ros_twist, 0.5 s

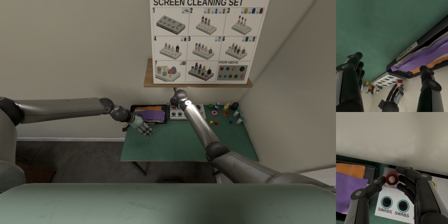R 712 -46 77, 49 11 -87, 26 -97 2, 26, tips 0 -22 145, 23 17 146, 0 21 147, -23 17 146. L 517 150 93, 23 -39 -89, 85 52 -1, 126, tips 0 75 145, 23 -74 147, 0 -74 147, -23 -74 147. Base. Head 0 54. Camera 129 2 784, 58 0 -81, 0 -100 0

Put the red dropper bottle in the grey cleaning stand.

right_twist: {linear: {x: -0.001, y: 0.000, z: -0.028}, angular: {x: 0.00, y: 0.00, z: 0.00}}
right_gripper: {position: 0.011}
right_thumb: {thumb_x: 0.000, thumb_y: -0.002, thumb_z: 0.001}
right_index: {index_x: 0.000, index_y: 0.002, index_z: 0.000}
right_middle: {middle_x: 0.000, middle_y: 0.005, middle_z: 0.002}
right_ring: {ring_x: 0.000, ring_y: 0.000, ring_z: 0.000}
left_twist: {linear: {x: 0.000, y: 0.000, z: 0.000}, angular: {x: 0.00, y: 0.00, z: 0.00}}
left_gripper: {position: 0.126}
left_thumb: {thumb_x: 0.000, thumb_y: 0.000, thumb_z: 0.000}
left_index: {index_x: 0.000, index_y: 0.000, index_z: 0.000}
left_middle: {middle_x: 0.000, middle_y: 0.000, middle_z: 0.000}
left_ring: {ring_x: 0.000, ring_y: 0.000, ring_z: 0.000}
cmd_vel: {linear: {x: 0.000, y: 0.000}, angular: {z: 0.000}}
head: {pan: 0.00, tilt: 0.00}
